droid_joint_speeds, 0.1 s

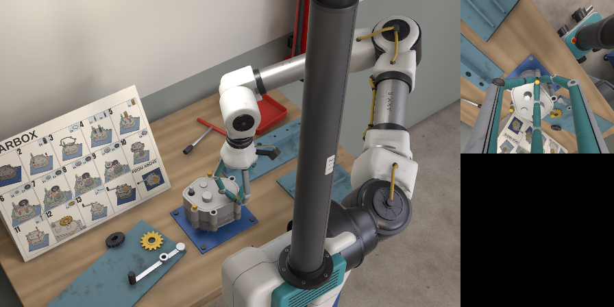R joints 118 48 -120 121 -82 72 138, 396 -146 120, 0 0 -100, -34 94 0, 7, tips 0 -10 199, 8 6 199, -9 4 199. Torso joints 326. Base. Camera -408 406 1342, 56 -37 -74, -54 -84 1

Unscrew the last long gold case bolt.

[-0.08, 0.02, 0.07, -0.01, -0.03, 0.04, -2.23, 1.00, 0.000, 0.000, 0.000, -0.010, -0.021, -0.010, 0.019, -0.002, -0.003, 0.007, 0.000, 0.000, 0.00]
